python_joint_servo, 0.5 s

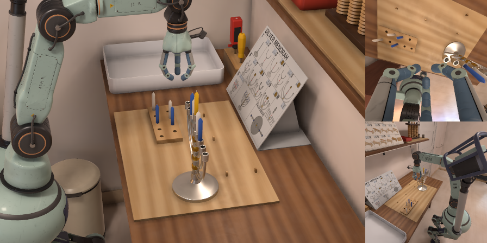R joints -1 1 79 -1 89 106, 424 5 304, 0 -1 -100, -26 -97 1, 26, tips 0 -22 146, 18 10 146, -18 10 146. Torso joints 143. Base. Camera 27 -1601 1201, 21 81 -54, 97 -25 0
arm.servo_j([-0.022, 0.010, 1.386, -0.016, 1.549, 1.856])
arm.gripper.move(0.026)
arm.move_thumb(0.000, -0.022, 0.146)
arm.move_index(0.018, 0.010, 0.146)
arm.move_middle(-0.018, 0.010, 0.146)
torso.move(0.143)
base.move(0.000, 0.000, 0.000)

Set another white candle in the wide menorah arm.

arm.servo_j([-0.289, 0.027, 1.544, -0.057, 1.383, 2.270])
arm.move_middle(-0.018, 0.011, 0.146)
